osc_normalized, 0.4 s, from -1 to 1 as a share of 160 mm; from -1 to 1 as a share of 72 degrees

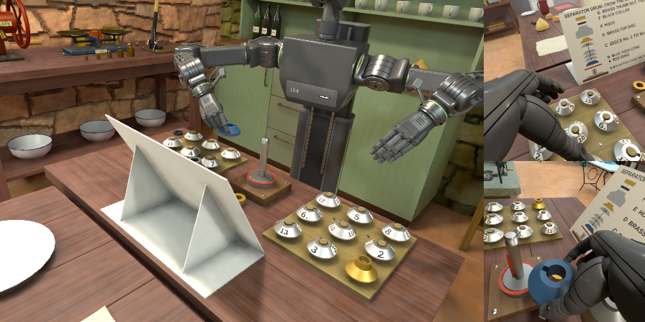R 494 -107 948, -34 40 -85, 77 64 0, 43, tips 13 1 105, 12 75 105, 6 38 53, -9 35 48, -18 35 43. L 472 331 1012, -9 -49 -87, -98 17 0, 81, tips 13 10 103, 18 -89 104, 3 -90 105, -11 -90 102, -24 -88 86. Base. Camera 1342 441 1346, -78 -45 -45, -53 84 8

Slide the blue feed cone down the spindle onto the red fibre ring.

[-0.073, 0.324, 0.079, 0.004, 0.002, 0.227, 0.32, 0.000, 0.000, 0.000, 0.000, 0.000, 0.000, 0.000, 0.000, 0.000, 0.000, 0.000, 0.000, 0.000, 0.000, 0.000, 0.000, 0.000, 0.000, 0.000, 0.000, 0.000, -1.00, 0.000, 0.000, 0.000, 0.000, 0.000, 0.000, 0.000, 0.000, 0.000, 0.000, 0.000, 0.000, 0.000, 0.000, 0.000, 0.000, 0.000, 0.000]
